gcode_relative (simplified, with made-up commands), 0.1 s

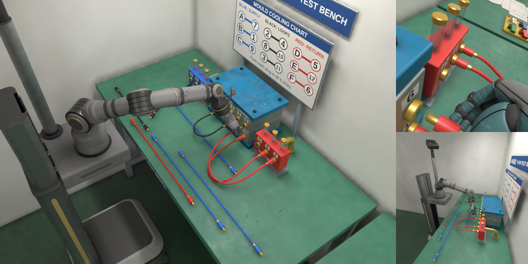R 598 -249 130, 37 16 -92, -11 -97 -21, 11, tips 13 27 104, 20 52 105, 5 50 105. Base. Camera -99 -1032 1190, 38 58 -72, 84 -55 0

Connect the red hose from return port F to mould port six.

G91 G1 X0.3 Y0.2 Z-0.3 A-0.1 B0.2 C0.0 S0.0
